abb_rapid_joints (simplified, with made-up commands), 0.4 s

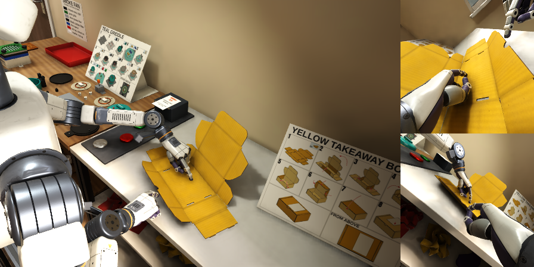R joints -10 36 -56 138 -35 -58 53, 328 -51 813, 39 15 -91, 85 33 42, 0, tips 32 78 95, 29 110 121, 5 40 64, -10 38 59, -22 38 54. L joints 35 37 -50 91 86 -51 -49, 528 77 791, 7 -25 -97, -26 93 -26, 0, tips 33 -78 95, 29 -113 120, 5 -40 64, -10 -38 59, -22 -38 55. Torso joints 683. Base. Camera 72 -609 1575, 50 64 -59, 81 -58 6
T_ROB_R: MoveAbsJ [-10.3,36.3,-55.6,138.0,-34.8,-58.0,52.5], v10, fine, tool0;
T_ROB_R: g_MoveTo 0.0;
T_ROB_R: Set_thumb [32.3,78.0,94.8];
T_ROB_R: Set_index [28.9,109.8,121.2];
T_ROB_R: Set_middle [5.3,39.9,63.9];
T_ROB_R: Set_ring [-10.0,37.8,58.7];
T_ROB_R: Set_little [-22.0,37.5,54.5];
T_ROB_L: MoveAbsJ [35.3,36.7,-50.0,91.2,85.7,-50.7,-49.0], v10, fine, tool0;
T_ROB_L: g_MoveTo 0.0;
T_ROB_L: Set_thumb [32.9,-77.7,94.8];
T_ROB_L: Set_index [29.0,-113.4,119.9];
T_ROB_L: Set_middle [5.1,-40.1,64.1];
T_ROB_L: Set_ring [-10.2,-38.0,58.7];
T_ROB_L: Set_little [-22.3,-37.6,54.8];
Set_torso [682.9];
Set_base [0.0,0.0,0.0];

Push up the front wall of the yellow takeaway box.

T_ROB_R: MoveAbsJ [-15.7,35.6,-54.3,129.7,-53.2,-46.1,66.6], v100, fine, tool0;
T_ROB_R: Set_thumb [32.8,77.5,95.1];
T_ROB_R: Set_index [28.9,110.0,121.2];
T_ROB_R: Set_middle [5.3,39.9,63.8];
T_ROB_R: Set_ring [-10.2,37.0,59.0];
T_ROB_R: Set_little [-21.7,37.6,54.5];
T_ROB_L: MoveAbsJ [35.6,36.4,-50.7,90.6,84.5,-51.0,-48.3], v10, fine, tool0;
T_ROB_L: Set_thumb [32.8,-78.0,95.0];
T_ROB_L: Set_index [27.8,-103.4,123.1];
T_ROB_L: Set_middle [5.1,-39.8,64.2];
T_ROB_L: Set_ring [-10.2,-38.1,58.7];
T_ROB_L: Set_little [-22.1,-37.7,54.8];
Set_base [0.0,-0.1,0.0];
